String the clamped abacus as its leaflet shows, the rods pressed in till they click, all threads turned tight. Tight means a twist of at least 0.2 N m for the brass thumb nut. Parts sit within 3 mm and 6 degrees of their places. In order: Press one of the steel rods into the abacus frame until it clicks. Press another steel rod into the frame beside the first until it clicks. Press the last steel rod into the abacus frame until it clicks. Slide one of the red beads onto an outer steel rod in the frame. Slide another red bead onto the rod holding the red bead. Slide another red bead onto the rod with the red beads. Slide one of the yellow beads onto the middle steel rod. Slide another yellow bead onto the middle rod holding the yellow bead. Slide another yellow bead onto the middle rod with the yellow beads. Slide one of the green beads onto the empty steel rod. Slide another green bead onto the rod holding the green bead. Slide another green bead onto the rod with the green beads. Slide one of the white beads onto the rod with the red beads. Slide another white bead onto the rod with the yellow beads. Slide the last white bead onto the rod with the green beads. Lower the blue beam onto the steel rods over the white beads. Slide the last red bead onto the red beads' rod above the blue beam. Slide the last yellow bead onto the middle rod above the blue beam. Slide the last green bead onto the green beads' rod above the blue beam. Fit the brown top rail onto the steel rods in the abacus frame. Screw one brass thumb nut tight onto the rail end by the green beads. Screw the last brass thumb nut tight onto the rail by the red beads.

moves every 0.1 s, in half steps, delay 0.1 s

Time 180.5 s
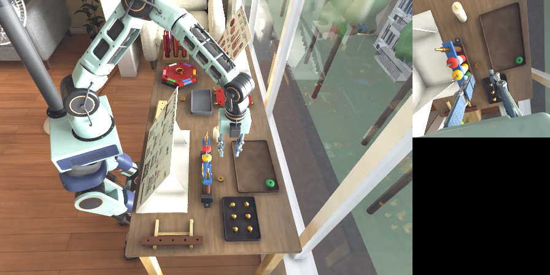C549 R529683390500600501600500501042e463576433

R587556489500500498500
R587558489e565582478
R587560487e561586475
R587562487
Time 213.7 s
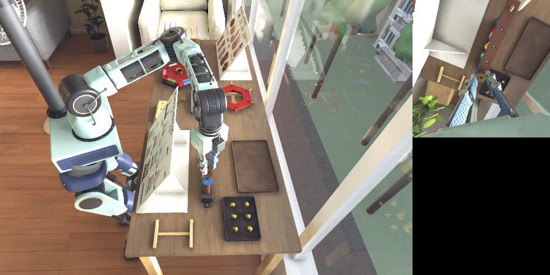C549 R504678372501600501584499555026e477617456

hold
hold
hold
R500502500500456500500
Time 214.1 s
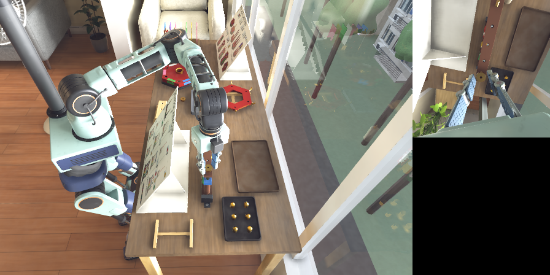C549 R504677372500600501589499546035e477617455

R500502500500412500500e494478499
R500500500500398500500
R500500500500396500500e492474499
R500500500500398500500
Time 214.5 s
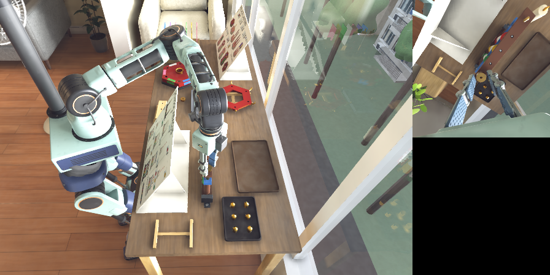C549 R504678372500600501553499585035e476613455

R500502500500398500500e491472497
R500500500500396500500
R500500500500398500500e489470496
R500500500502396500500
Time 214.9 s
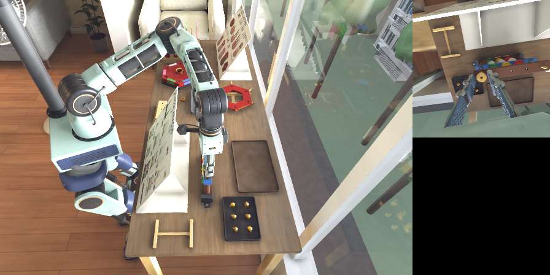C549 R504678372500600501469500595035e473605454

R500500500502396500500e488468492
R500498500500400500500
R500500502500398500500e487468494
R500500500500398500500
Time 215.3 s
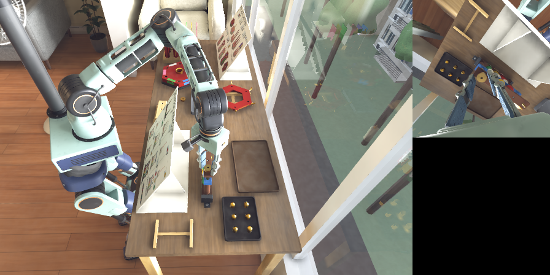C549 R504678372500600501410500544035e470597452

R500500498500398500500e484464489
R500498500500396500500
R500498500500398500500e483464485
R500500500500398500500
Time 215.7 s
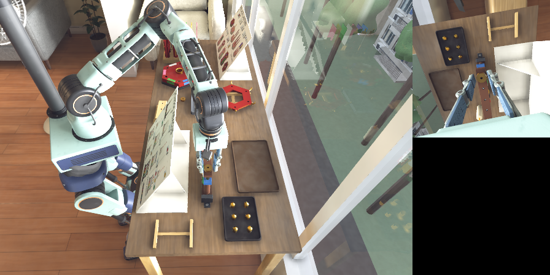C549 R504678372500600501405501468035e467589449

R500502500500398500500e482462481
R500500500500396500500
R500498500500398500500e479464475
R500498500500398500500
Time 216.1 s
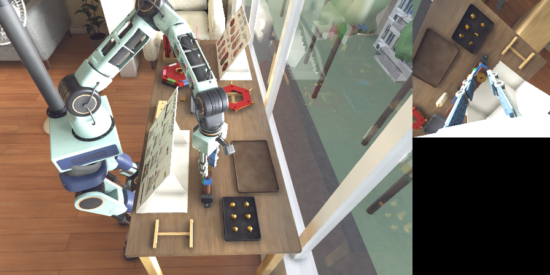C549 R504678372500600501455501410035e462580444

R500500500500398500500e479466471
R500500500500398500500
R500500500500398500500e480468469
R500500500502400500500
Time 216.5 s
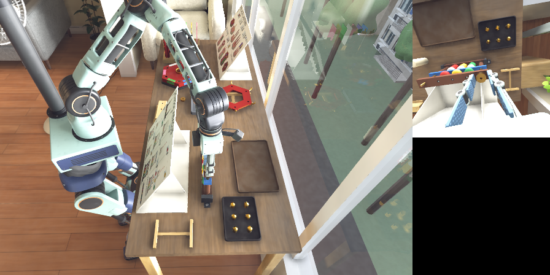C549 R504678372500600501523501403035e458574439

R500500500500398500500e480472467
R500500500500398500500
R500500500500404500500e483478471
R500498498500440500500
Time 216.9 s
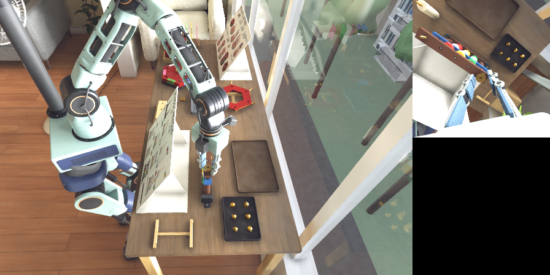C549 R504678372500600501584500446035e454568432

R500500500500478500500
hold
R500500500500502500478
hold
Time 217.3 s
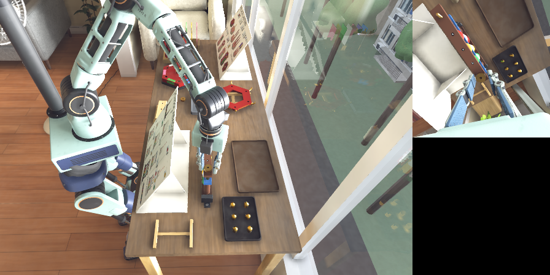C549 R504678372500600501596500471035e453566429

hold
hold
hold
hold
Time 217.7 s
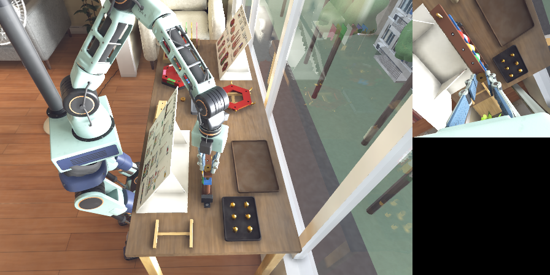C549 R504678372500600501596500471025e453566429

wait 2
R502500500500544498500
R502500500500586500500e515520530
R502500500500604500500
R502500500498604500500e523530539
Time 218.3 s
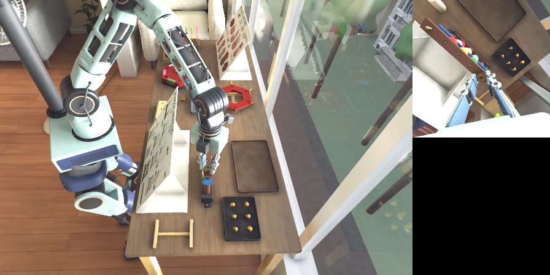C549 R504678372500600501582500442025e454568432

R502500500500602500500
R502500500500604500500e523536537
R502500500498602500500
R502500500498602500500e522538533
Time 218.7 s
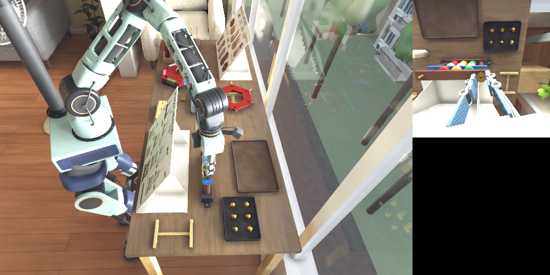C549 R504678372501600501507501400025e460577441

R502500500500604500500
R502500500500604500500e523540528
R502500500498604500500
R502500500498604500500e521542525
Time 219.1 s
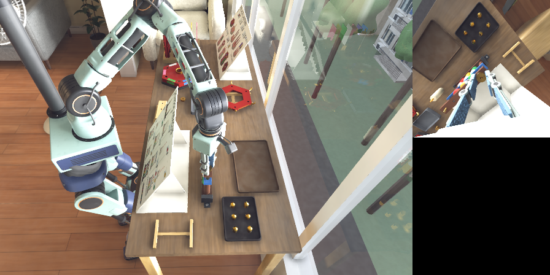C549 R504678372500600501434501425025e465585447

R502500500500602500500
R502500500500602500500e518542519
R502500500500604500500
R502500500498602500500e517540515
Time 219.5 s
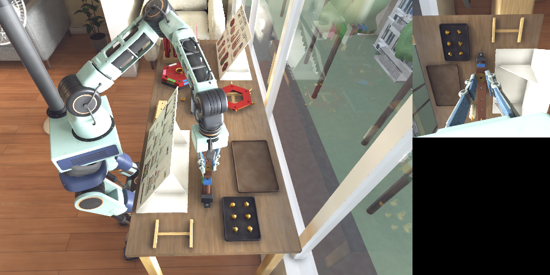C549 R504678372501600501400501494025e469594451

R502500500498602500500
R502500500500602500500e516540511
R502500500500602500500
R502500500500604500500e514536508
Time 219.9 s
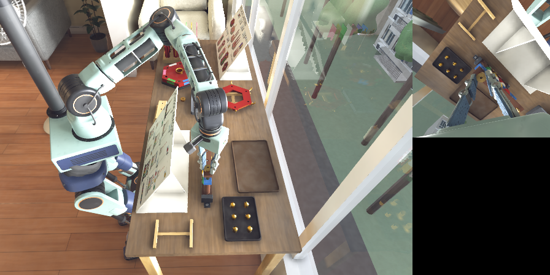C549 R504678372501600501424500565025e472602454

R502500500500604500500
R500500500500604500500e511534506
R500500500500604500500
R500500500500602500500e511532502
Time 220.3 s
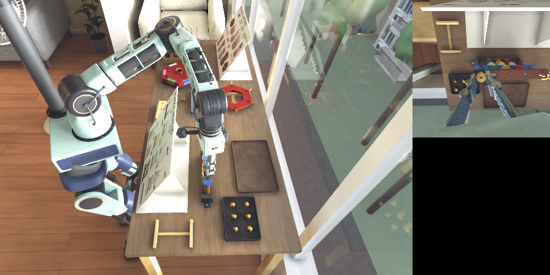C549 R504678372501600501493499600024e475609455

R500500500500604500500
R500502500500604502500e509530503
R500502500500602502500
R500502500500594500511e507528503
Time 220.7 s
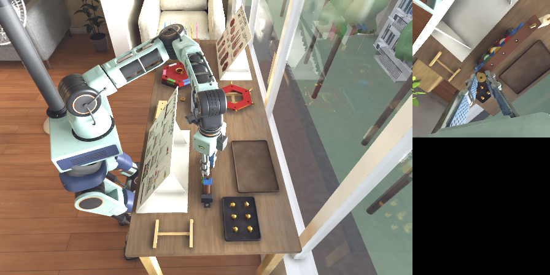C549 R504678372501600501566499575024e477615455

R500502502498558500500
hold
R500500500500502502500
hold
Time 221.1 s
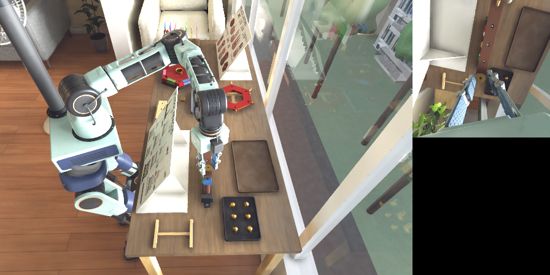C549 R504678372501600500588499547035e477618456

R500500498500500500500
hold
hold
hold
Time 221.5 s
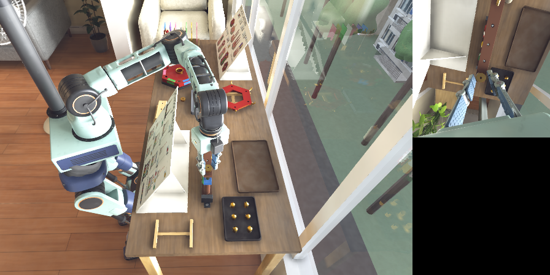C549 R504678372500600501588499547035e477618455

R500500500500456500500
R500500500500412500500e494476499
R498498500500398500500
R500498500500398500500e492474499
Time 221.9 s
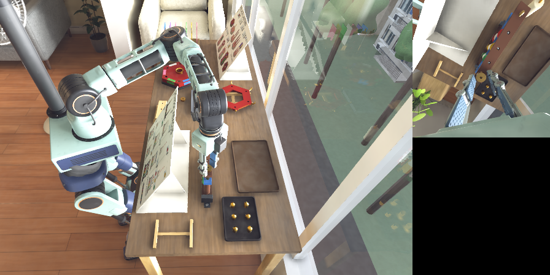C549 R504678372500600501561499579035e476615455

R500498502500398500500
R500500500500398500500e491474497
R500500500502396500500
R500500500500398500500e491470495
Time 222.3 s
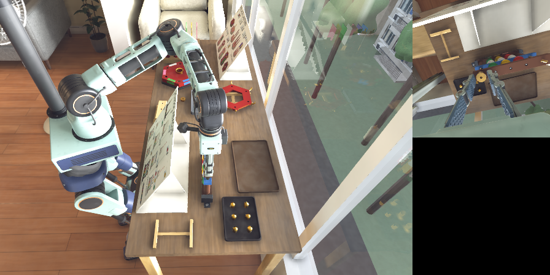C549 R504678372501600501478499598035e474607455

R500498500500396500500
R500500502500396500500e489468494
R500500500500400500500
R500500500500398500500e486466492
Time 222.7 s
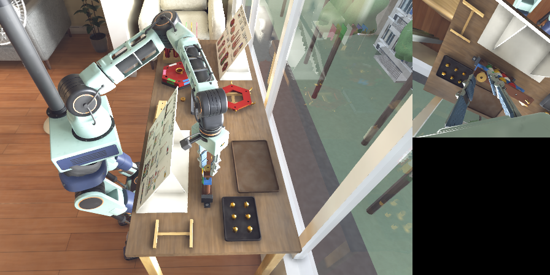C549 R504678372500600501421500561035e472602454

R500498500500398500500
R500500500500398500500e484464489
R500500500500396500500
R500500500500396500500e483464485
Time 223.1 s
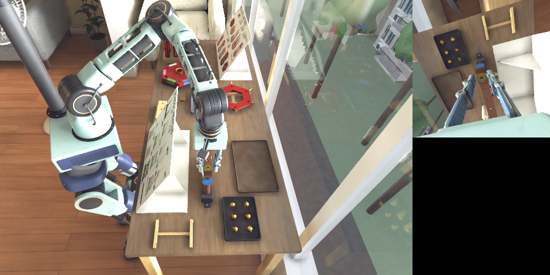C549 R504678372500600501402500479035e468592450

R500498500500396500500
R500500500500398500500e482464481
R500500500500396500500
R500500500500396500500e481462475
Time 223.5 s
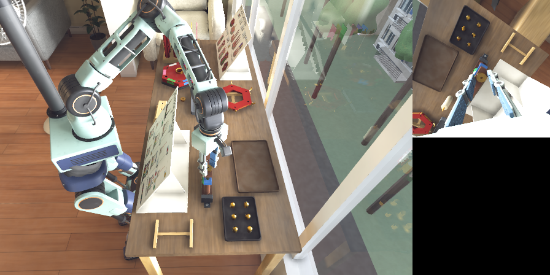C549 R504678372500600501447501415035e464583446

R500498500500398500500
R500500500500398500500e481466473
R500500500500398500500
R500500500500396500500e478468467
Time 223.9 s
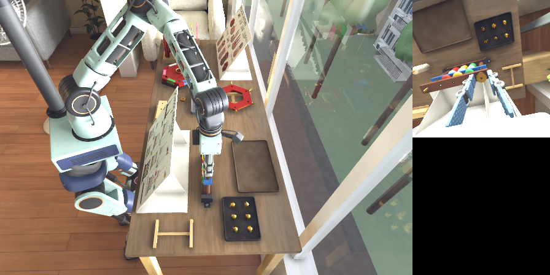C549 R504678372500600501523501403035e459575440

R500498500500398500500
R500498500500396500500e480470467
R500500500500396500500
R500502500500406500500e482478469
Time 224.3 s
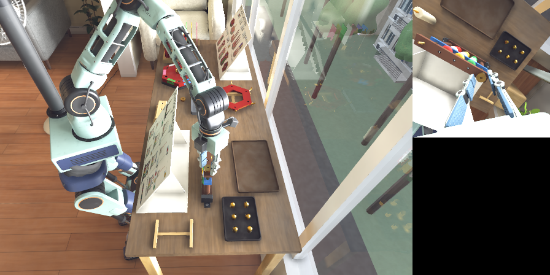C549 R504678372500600501585500447035e454568432

R500500500500442500500
R500498500500480500500
hold
R500500500500502500478
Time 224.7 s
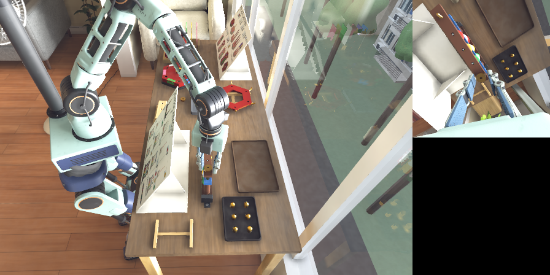C549 R504678372500600501596500471035e453567430

hold
hold
hold
hold
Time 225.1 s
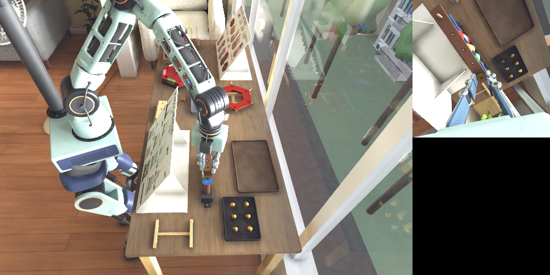C549 R504678372500600501596500471025e453567430

hold
R502500500500544500500
R502500500500586500500e519522529
R502500500500600500500
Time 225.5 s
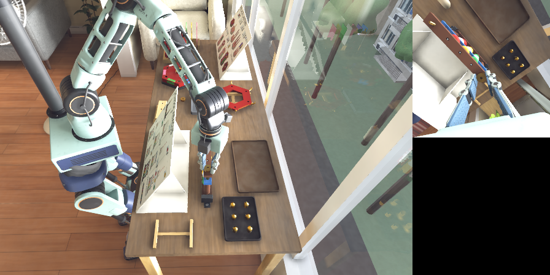C549 R504678372500600501587500450025e453567431

R502500500500604500500e523532539
R502500500500604500500
R502500500498604500500e523536537
R500500500498604500500
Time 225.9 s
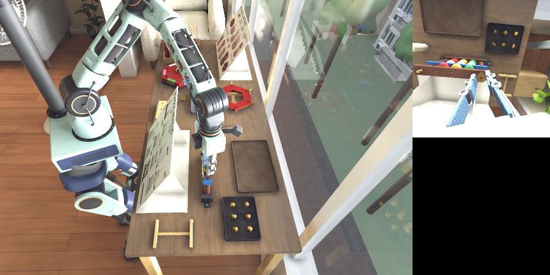C549 R504678372501600501525501403025e458574438

R500500500500602500500e522538531
R500500500500602500500
R500500500498602500500e523542528
R500500500498604500500
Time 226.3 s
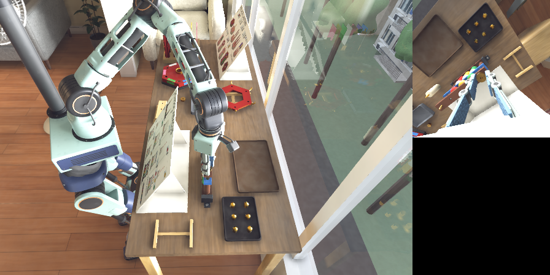C549 R504678372501600501442501419025e464584447

R500500500500604500500e520542523
R502500500500604502500
R502500500500604502500e519542517
R502500500498602500500
